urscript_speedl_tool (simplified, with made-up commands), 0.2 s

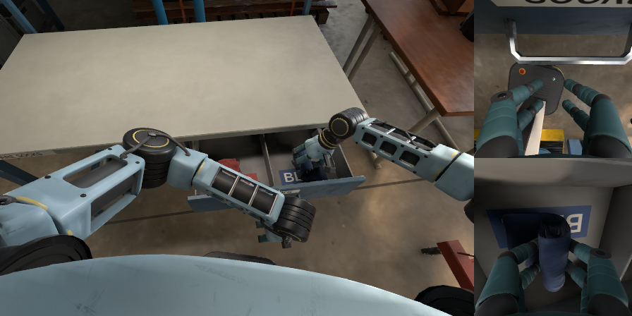R 222 625 340, -25 97 2, -96 -24 -10, 20, tips 19 -18 131, 19 19 131, -19 19 132, -19 -19 131. L 108 626 116, -1 100 8, 99 0 12, 30, tips 18 24 131, 19 -22 131, -19 -23 131, -19 23 131. Base. Head 7 60. Camera 1345, 0 87 50, 100 0 0

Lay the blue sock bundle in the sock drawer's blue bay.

right: speedl(in_tool([-0.003, -0.019, -0.011, -0.52, 0.02, -0.10]), a=5)
right: rq_move(215)
right: set_thumb([0.000, 0.000, 0.000])
right: set_index([0.000, 0.000, 0.000])
right: set_middle([0.000, 0.000, 0.000])
right: set_ring([0.000, 0.000, 0.000])
left: speedl(in_tool([0.000, 0.000, 0.000, 0.00, 0.00, 0.00]), a=5)
left: rq_move(186)
left: set_thumb([0.000, 0.000, 0.000])
left: set_index([0.000, 0.000, 0.000])
left: set_middle([0.000, 0.000, 0.000])
left: set_ring([0.000, 0.000, 0.000])
set_base([0.000, 0.000, 0.00])
set_head([0.00, 0.00])
